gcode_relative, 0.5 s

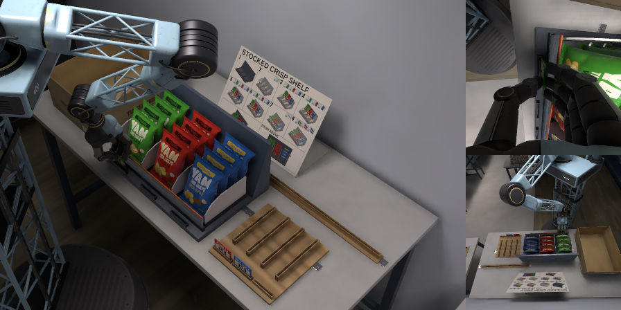R 237 225 65, 17 19 -97, 64 72 25, 0, tips 0 -11 176, 30 11 178, 0 11 178, -30 10 178. Base. Camera 718 -1113 1472, -5 69 -72, 100 7 0

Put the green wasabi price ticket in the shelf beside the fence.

G91 G1 X-1.3 Y-1.8 Z-2.1 A0.8 B-1.5 C0.5 S0.0
